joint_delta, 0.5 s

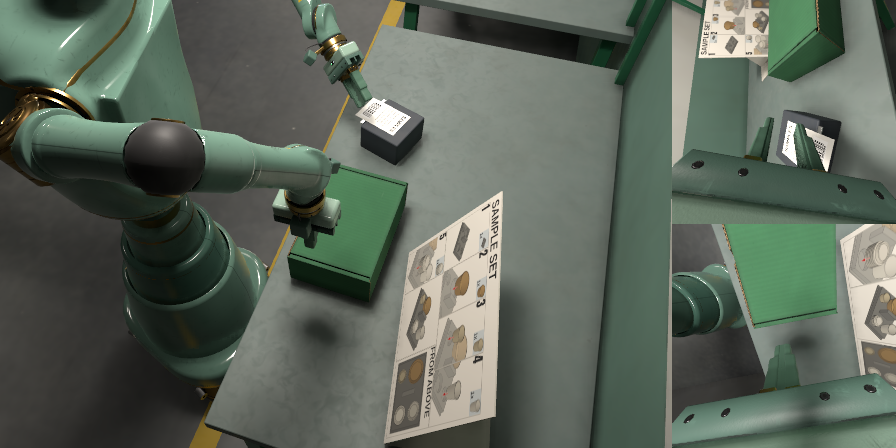R joints 125 22 -147 109 -82 49 149, 433 -173 202, 1 0 -100, 99 -14 1, 0. L joints 68 72 -104 106 16 7 -37, 469 268 148, 60 -63 -50, -43 28 -86, 29. Torso joints 402. Base. Camera 599 -761 1155, -11 55 -83, 99 17 -2

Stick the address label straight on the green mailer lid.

R500497498499503499498500 L219441684186423997193500 B500500500
